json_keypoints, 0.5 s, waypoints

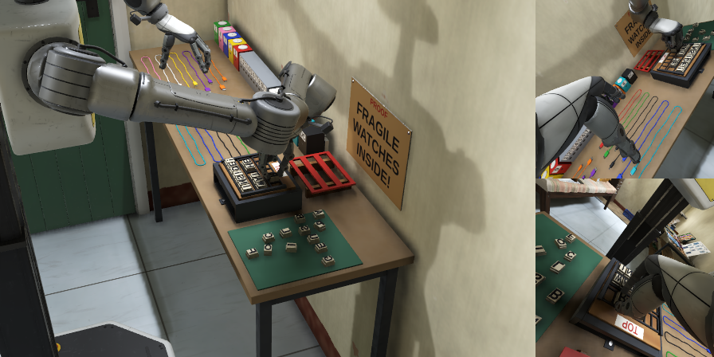R 553 -21 86, -4 4 -100, -100 2 4, 8, tips 16 33 134, 17 67 135, 7 48 68, -11 47 60. L 425 359 238, 0 0 -100, -91 42 0, 104, tips 9 10 133, 25 -112 135, 6 -113 135, -11 -113 131. Base. Camera 37 -1388 1048, 29 78 -56, 94 -34 0
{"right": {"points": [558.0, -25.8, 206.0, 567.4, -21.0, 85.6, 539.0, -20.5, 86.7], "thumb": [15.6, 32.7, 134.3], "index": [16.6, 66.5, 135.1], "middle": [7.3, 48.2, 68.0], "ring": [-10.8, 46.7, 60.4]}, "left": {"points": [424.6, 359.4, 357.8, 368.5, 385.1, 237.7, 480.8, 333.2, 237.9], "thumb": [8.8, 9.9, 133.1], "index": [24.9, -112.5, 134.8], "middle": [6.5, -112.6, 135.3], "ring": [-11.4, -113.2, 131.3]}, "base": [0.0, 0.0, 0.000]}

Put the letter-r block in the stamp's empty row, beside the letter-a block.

{"right": {"points": [557.2, -24.8, 201.1, 568.3, -20.1, 80.7, 537.2, -19.5, 81.9], "thumb": [15.4, 30.8, 134.4], "index": [16.6, 68.8, 135.6], "middle": [7.3, 48.2, 67.9], "ring": [-10.7, 46.8, 60.4]}, "left": {"points": [424.5, 359.4, 357.8, 368.5, 385.2, 237.7, 480.8, 333.3, 237.9]}, "base": [0.2, 0.2, 0.000]}
